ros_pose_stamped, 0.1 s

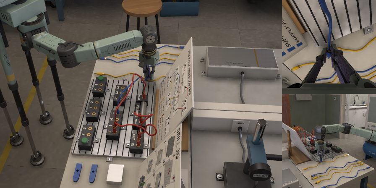R 805 218 35, -1 5 -100, -98 -19 0, 12. Base. Camera 1672 -865 1199, -48 56 -68, 77 64 -2
pose: {position: {x: 0.8048, y: 0.2180, z: 0.0352}, orientation: {x: -0.772, y: 0.635, z: 0.023, w: 0.016}}
gripper: {position: 0.0117}
base: {forward: 0.0000, left: 0.0000, turn_left: 0.000}

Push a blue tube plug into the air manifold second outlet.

pose: {position: {x: 0.8014, y: 0.2117, z: 0.0610}, orientation: {x: -0.796, y: 0.605, z: 0.023, w: 0.015}}
gripper: {position: 0.0000}
base: {forward: 0.0001, left: -0.0002, turn_left: 0.000}
